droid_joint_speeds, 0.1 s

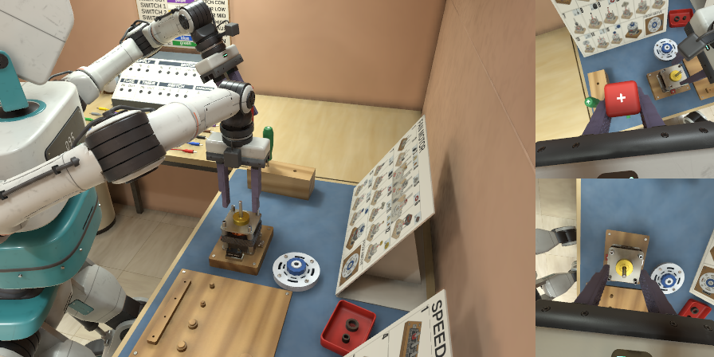R joints 117 5 -111 76 -59 80 -7, 481 9 144, 0 0 -100, 94 -35 0, 60. L joints 114 55 -84 107 99 -83 25, 508 198 276, 43 -25 -87, -50 -87 0, 42. Torso joints 286. Camera 482 -753 716, 7 83 -55, 100 -8 0

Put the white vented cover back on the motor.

[0.20, 0.11, -0.03, -0.10, 0.17, 0.17, -0.22, 0.53, 0.01, -0.01, 0.00, -0.01, 0.00, -0.01, 0.00, 0.75, -0.003]
